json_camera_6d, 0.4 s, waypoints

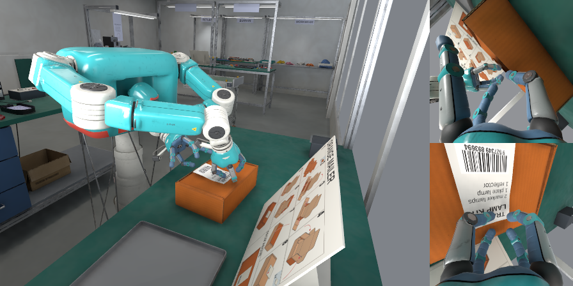R 50 90 790, 23 65 72, 93 -36 3, 32, tips 0 -24 124, 22 0 123, 0 22 123, -24 0 124. L -69 56 845, 68 59 -44, -36 79 50, 24, tips 0 19 123, 91 0 113, 0 -18 123, -96 0 109. Base. Camera 475, 5 -93 -37
{"right": {"position": [0.050, 0.090, 0.790], "rotation": [-0.274, -0.668, 0.692, 0.934, -0.355, 0.027], "gripper": 0.032, "thumb": [0.000, -0.024, 0.124], "index": [0.022, 0.000, 0.123], "middle": [0.000, 0.022, 0.123], "ring": [-0.024, 0.000, 0.124]}, "left": {"position": [-0.069, 0.056, 0.845], "rotation": [-0.645, 0.178, -0.743, -0.358, 0.788, 0.500], "gripper": 0.024, "thumb": [0.000, 0.019, 0.123], "index": [0.091, 0.000, 0.113], "middle": [0.000, -0.018, 0.123], "ring": [-0.096, 0.000, 0.109]}, "base": [0.000, 0.000, 0.000]}

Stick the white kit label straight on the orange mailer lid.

{"right": {"position": [0.047, 0.103, 0.793], "rotation": [-0.274, -0.669, 0.691, 0.936, -0.349, 0.033], "gripper": 0.037, "thumb": [0.000, -0.028, 0.126], "index": [0.022, 0.000, 0.123], "middle": [0.000, 0.021, 0.123], "ring": [-0.028, 0.000, 0.126]}, "left": {"position": [-0.067, 0.059, 0.844], "rotation": [-0.645, 0.178, -0.743, -0.360, 0.787, 0.501], "gripper": 0.024, "thumb": [0.000, 0.019, 0.123], "index": [0.094, 0.000, 0.110], "middle": [0.000, -0.018, 0.123], "ring": [-0.096, 0.000, 0.109]}, "base": [0.000, 0.000, 0.000]}
